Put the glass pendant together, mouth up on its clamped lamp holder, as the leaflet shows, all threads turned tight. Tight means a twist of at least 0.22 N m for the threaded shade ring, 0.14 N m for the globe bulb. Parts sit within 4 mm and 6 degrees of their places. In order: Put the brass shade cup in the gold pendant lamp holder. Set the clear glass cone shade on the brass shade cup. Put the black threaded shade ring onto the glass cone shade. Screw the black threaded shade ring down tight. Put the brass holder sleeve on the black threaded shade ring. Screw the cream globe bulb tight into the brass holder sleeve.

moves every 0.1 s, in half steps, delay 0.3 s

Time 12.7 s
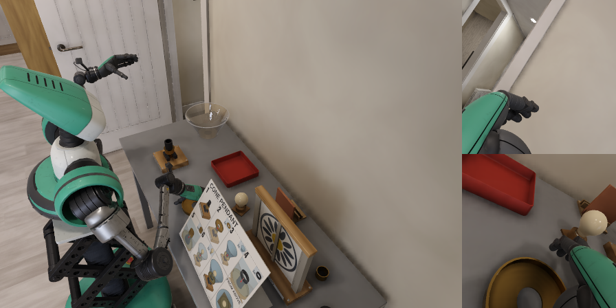C542 R466780487502600509597496522096t515464607i521630607m504631608r487631604l469625583e444747391 L391669585598511483480540411096t515512623i521394624m504394625r487393622l472396602e339754543

R498510504
R499512502
R500512500
R500512500
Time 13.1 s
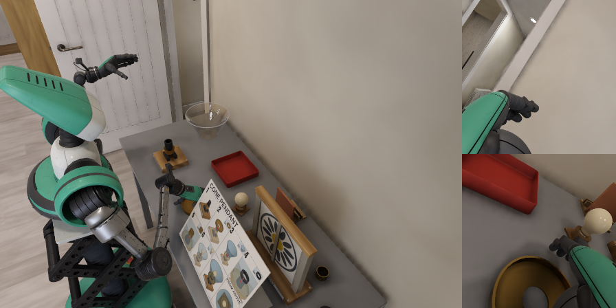C542 R465782488502599510597496522096t515464607i521630607m504631608r487631604l469625583e443748392 L391669585598511483480540411096t515512623i521394624m504394625r487393622l472396602e339754543

R500510500
R500510500
R500512500
R501512498
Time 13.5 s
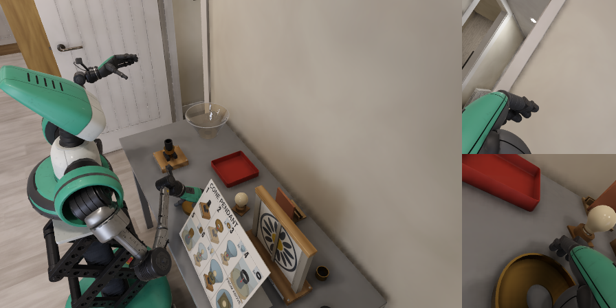C542 R465785488502599510597496522096t515464607i521630607m504631608r487631604l469625583e442748392 L391669585598511482480540411096t515512623i521394624m504394625r487393622l472396602e339754543

R500510500
R500510500
R500500500t500500499
hold
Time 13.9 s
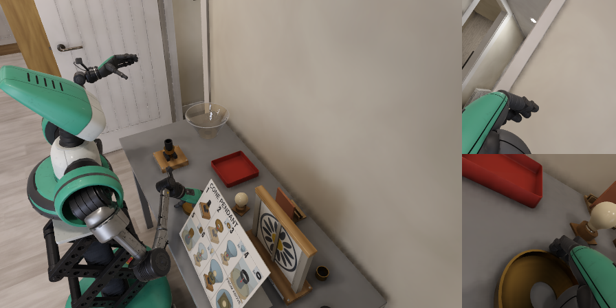C542 R465787488502599510597496522096t515463606i521630607m504631608r487631604l469625583e442749391 L391669585598511483480540411096t515512623i521394624m504394625r487393622l472396602e339754543

hold
hold
Rt500501501
hold
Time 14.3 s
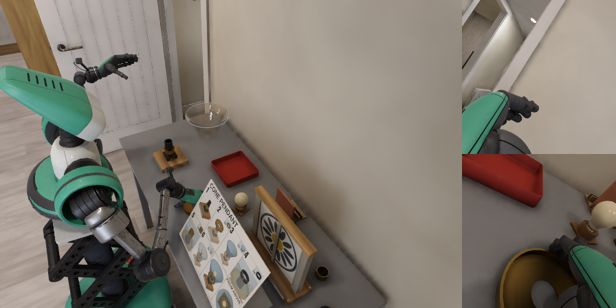C542 R465787488502600510597496522096t515463605i521630607m504631608r487631604l469625583e441749391 L391669585598511482480540411096t515512623i521394624m504394625r487393622l472396602e339754543

R503498499t500503503i500497502m500498502r500498502l501498503
R509492500t500508508i500492507m500492507r500492507l502493508
R512486502t500512510i500488510m500488510r500488510l503490511
R511488501t500504504i500495504m500496503r500495504l501496504
Rt500500499i500502497m500503496
Rt500500499i500502498m500502497r500501499
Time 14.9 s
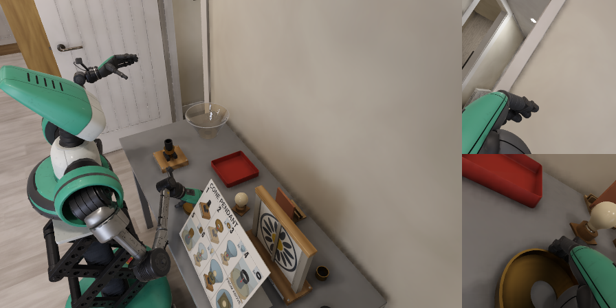C542 R467786488502599510597496522096t515469612i521623614m504623615r487623611l471619591e442748392 L391669585598511483480540411096t515512623i521394624m504394625r487393622l472396602e339754543

Rt500507504i500497502m500497502r500495503l500498502
Ri500495503r500495504
Rt499500500i500498502m500498502r500497502l500496503
Rt499494496i500502499m500495505r500494504l500492506
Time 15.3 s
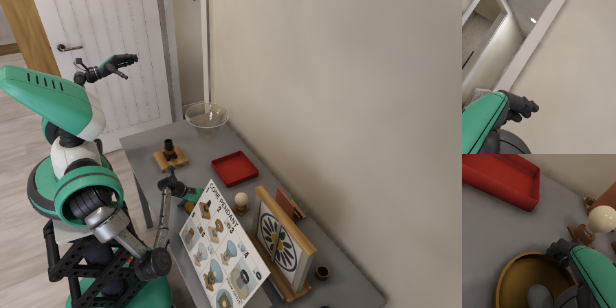C542 R467785488502599510597496522096t516470612i521623613m504624613r487622612l472616594e442748392 L391669585598511482480540411096t515512623i521394624m504394625r487393622l472396602e339754543

Rm500489508r500489507l500490507
Rm500488508r500489506l500495503
Rt501504502i500498501m500499499r500501499l500504497
R497504501t501513508i500493504m500497499r500504497
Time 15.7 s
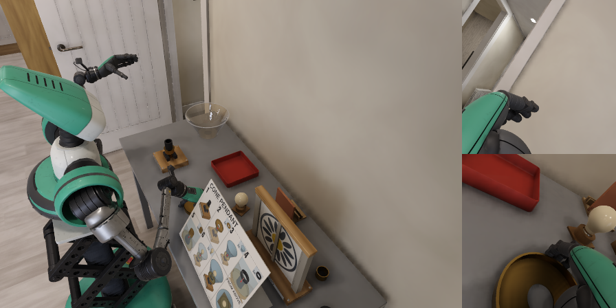C542 R467785488502599510597496522096t514470613i521621615m504619618r487615617l472609599e442748392 L391669585598511483480540411096t515512623i521394624m504394625r487393622l472396602e339754543

Rt501518509i500490505m500496499
Rt500509504i500495502m500497500r500499500
Rt499511503i500493503m500491503l500497502
Ri500493504m501490504l500496503
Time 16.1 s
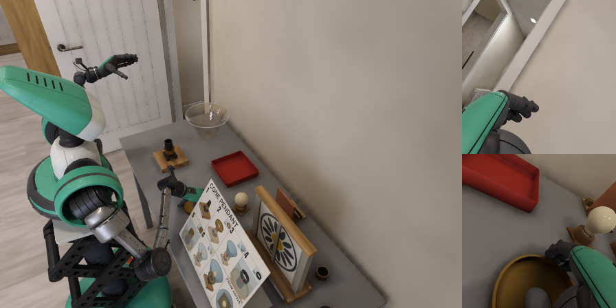C542 R467785488502599510597496522096t515474616i521617617m504616620r487613618l472610598e442748392 L391669585598511482480540411096t515512623i521394624m504394625r487393622l472396602e339754543

Rt499510504i500492504m501489504
Rt498511504i499491504m501488503r500498501
hold
Rt498513504i499491503
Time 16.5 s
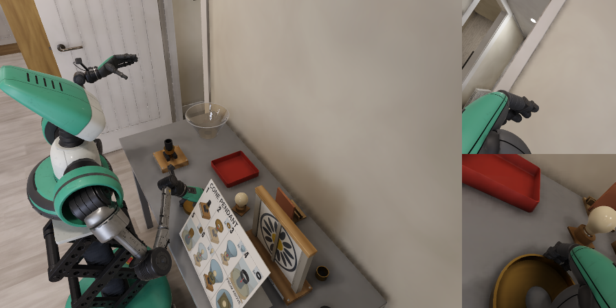C542 R467784489502599510597496522096t516479618i521614619m504615621r487613618l472608600e443748392 L391669585598511483480540411096t515512623i521394624m504394625r487393622l472396602e339754543

R501502498t498514504i499490503r501498501
R501500498t498515505m501488503r501497501
R501496498
R500492500t497516505i499488504m501486503r500496501
R500488500
R500484500
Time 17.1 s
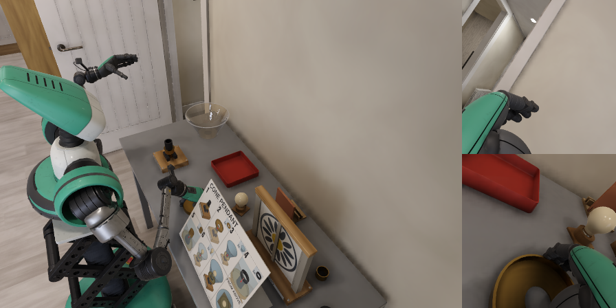C542 R467784488502600510597496522096t516479618i521614619m504614621r488612618l472607601e443748392 L391669585598511483480540411096t515512623i521394624m504394625r487393622l472396602e339754543

R500480500500498500500
R498472504500492500500
R490456515500484500500
R482440529500476500500t497515504
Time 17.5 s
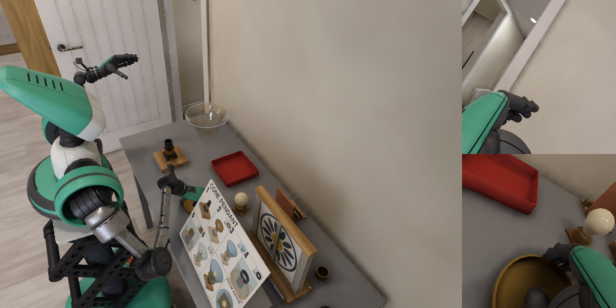C542 R467781488502599510597496523096t516478618i521613619m504614622r487611618l472607601e443748392 L391669585598511482480540411096t515512623i521394624m504394625r487393622l472396602e339754543

R472430548500470500500
R462428566500466500500e528488558
R454432575500464500500e527488572
R453436579500462500500e522488578
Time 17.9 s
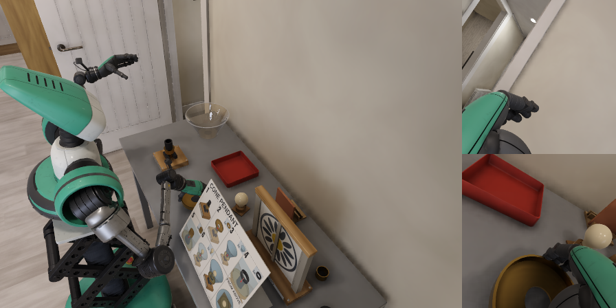C542 R465772493501599510594496535096t515479618i521613619m504614622r487611618l472607601e447746396 L391669585598511483480540411096t515512623i521394624m504394625r487393622l472396602e339754543

R451444582500462500500e515488581
R451444585500462500500t497513504r501496502e511482584
R449450586500464500500e507478583
R449452586502464501500e503476582
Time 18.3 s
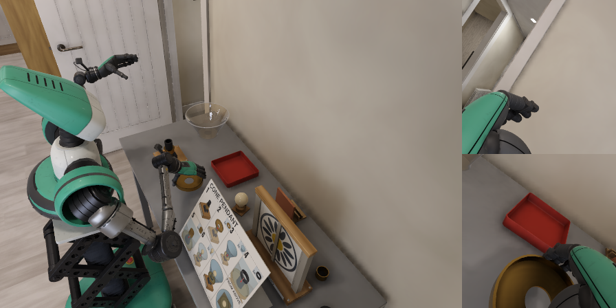C542 R455758508499600509581496558096t516479618i521613619m504614622r487612618l472607601e451744413 L391669585598511483480540411096t515512623i521394624m504394625r487393622l472396602e339754543

R448456588502462501500r501494502e499474581
R449458590502462501500e495470581
R448462592502464501500e490466581
R446468591502464501500e486462576
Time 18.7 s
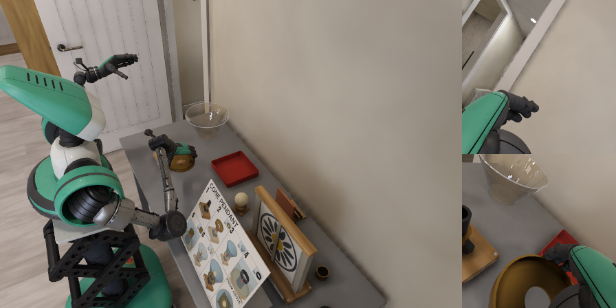C542 R444748526496600508562496578096t515478618i521613619m504614622r487611619l472607601e452738431 L391669585598511483480540411096t515512623i521394624m504394625r487393622l472396602e339754543

R447480589503464499500e496448566
R451488585503466499500e508434557
R465506565502474501500m501486503r500493502e511444538
R476524544502480501500e507464520
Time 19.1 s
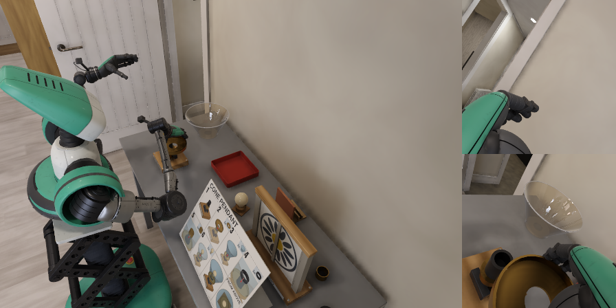C542 R433741545494600506539496592096t516478618i521613619m504614622r487611619l472607601e450729447 L391669585598511483480540411096t515512623i521394624m504394625r487393622l472396602e339754543

R490530522504486502500e508484502
R496528507504490502500e508494493
R503518499502496501500
hold
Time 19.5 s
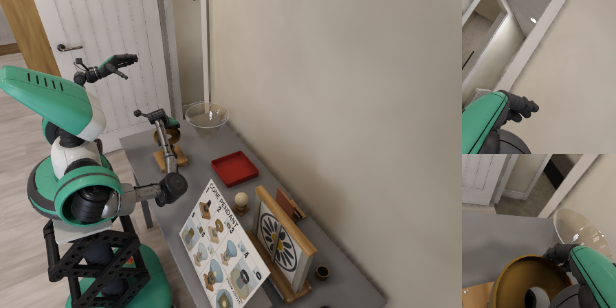C542 R425744558494600505520496598096t516478618i521613619m504614622r487611619l472607601e452720453 L391669585598511483480540411096t515512623i521394624m504394625r487393622l472396602e339754543

hold
hold
R501500498
R500502500e503496499
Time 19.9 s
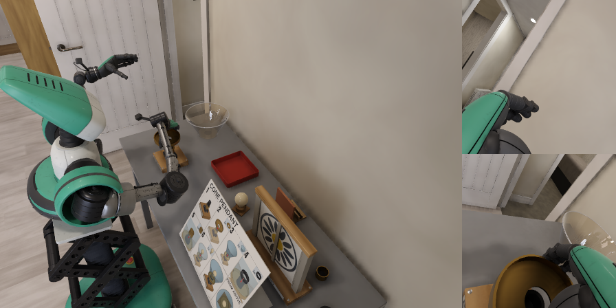C542 R425747558493600506517496598096t516478618i521613619m504614622r487611619l472607601e452720452 L391669585598511482480540411096t515512623i521394624m504394625r487393622l472396602e339754543

R501506503e505490498
R501508503e507488499
R502510501e507488499
R501508503e507488499
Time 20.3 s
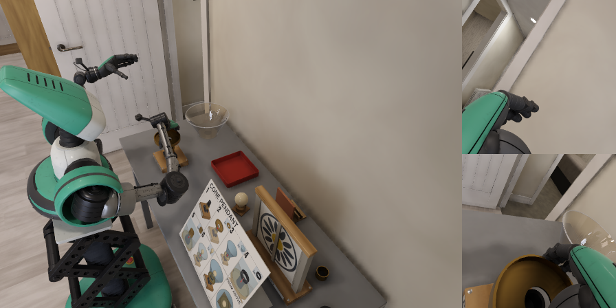C542 R426748558493600506517495598096t516478618i521613619m504614622r487611619l472607601e453720452 L391669585598511482480540411096t515512623i521394624m504394625r487393622l472396602e339754543

R499508502i499488504m501485503r501493503e506488501
R500508500e507488499
R502506501r501492503e505488498
R504504502r501490503e504486500
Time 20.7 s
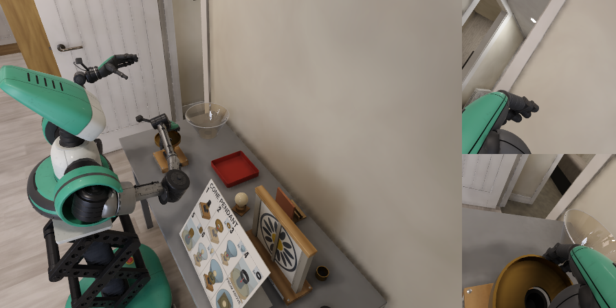C542 R426750559493600506517496598096t516478618i521613619m504614622r487611620l472607601e454717452 L391669585598511482480540411096t515512623i521394624m504394625r487393622l472396602e339754543

R504504502e506486501
R502506501e507488499
R498508499r501492502e505490498
R498508499e505488498
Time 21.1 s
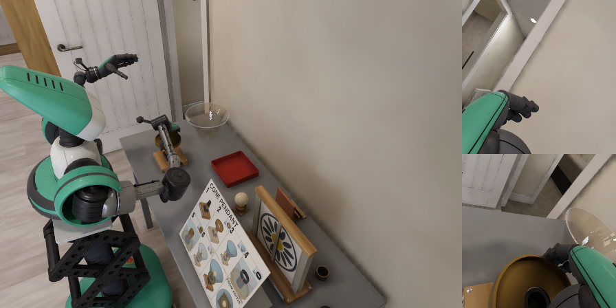C542 R426752559493600506517495598096t516478618i521613619m504613622r487610620l472607601e455714452 L391669585598511483480540411096t515512623i521394624m504394625r487393622l472396602e339754543

R498510499e505488498
R500510500e504490500
R500508500e503490499
R500510500e503494499
